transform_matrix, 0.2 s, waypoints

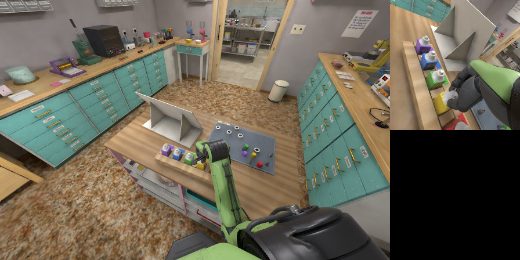R 456 -158 124, 0 0 -100, 100 -1 0, 15, tips 15 27 124, 23 57 126, 6 57 125, -10 43 56. Base. Head -17 46. Camera 127 -24 685, 66 -21 -72, -30 -95 0
matrix: 0.013 1.000 -0.001 0.456 1.000 -0.013 -0.001 -0.158 -0.001 -0.001 -1.000 0.124; gripper: 0.015; thumb: 0.015 0.027 0.124; index: 0.023 0.057 0.126; middle: 0.006 0.057 0.125; ring: -0.010 0.043 0.056
base: 0.000 0.000 0.000
head: -0.301 0.801

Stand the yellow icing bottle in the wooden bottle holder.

matrix: 0.023 1.000 0.000 0.455 1.000 -0.023 0.001 -0.158 0.001 0.000 -1.000 0.119; gripper: 0.001; thumb: 0.017 0.044 0.120; index: 0.021 0.047 0.122; middle: 0.006 0.049 0.121; ring: -0.010 0.042 0.056
